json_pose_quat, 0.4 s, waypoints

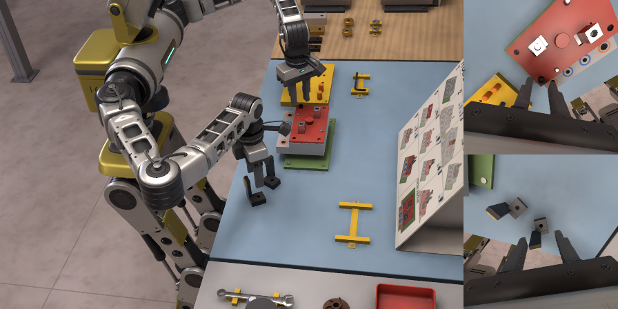R 355 -195 970, 0 0 -100, 51 -86 0, 50. L 426 109 985, 0 0 -100, -79 -61 0, 28. Base. Camera 670 -1291 2017, -24 72 -65, 97 22 -12
{"right": {"position": [0.355, -0.195, 0.970], "rotation": [0.001, 0.965, 0.262, 0.000], "gripper": 0.050}, "left": {"position": [0.426, 0.109, 0.985], "rotation": [0.000, -0.898, 0.440, 0.000], "gripper": 0.028}, "base": [0.000, 0.000, 0.000]}

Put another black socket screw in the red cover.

{"left": {"position": [0.413, 0.153, 0.993], "rotation": [0.002, -0.990, 0.144, -0.001]}}
